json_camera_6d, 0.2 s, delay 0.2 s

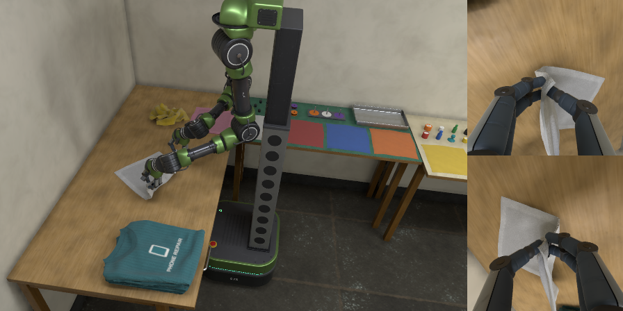R -290 -15 1881, -30 64 70, 87 49 -7, 2, tips 0 -9 142, 12 9 144, -12 11 145. L -384 131 1709, -30 64 70, -79 -59 19, 0, tips 0 6 143, 12 -8 145, -12 -7 144. Base. Camera 2113, 5 -76 -65
{"right": {"position": [-0.290, -0.015, 1.881], "rotation": [0.393, -0.586, 0.708, 0.868, 0.492, -0.074], "gripper": 0.002, "thumb": [0.000, -0.009, 0.142], "index": [0.012, 0.009, 0.144], "middle": [-0.012, 0.011, 0.145]}, "left": {"position": [-0.384, 0.131, 1.709], "rotation": [-0.538, 0.493, -0.684, -0.786, -0.587, 0.195], "gripper": 0.000, "thumb": [0.000, 0.006, 0.143], "index": [0.012, -0.008, 0.145], "middle": [-0.012, -0.007, 0.144]}, "base": [0.000, 0.000, 0.000]}

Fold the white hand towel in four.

{"right": {"position": [-0.262, 0.019, 1.895], "rotation": [0.392, -0.584, 0.711, 0.863, 0.500, -0.066], "gripper": 0.000, "thumb": [0.000, 0.007, 0.134], "index": [0.012, -0.003, 0.139], "middle": [-0.012, -0.004, 0.139]}, "left": {"position": [-0.357, 0.164, 1.722], "rotation": [-0.537, 0.492, -0.685, -0.783, -0.592, 0.190], "gripper": 0.000, "thumb": [0.000, -0.011, 0.133], "index": [0.012, 0.008, 0.138], "middle": [-0.012, 0.006, 0.139]}, "base": [0.000, 0.000, 0.000]}
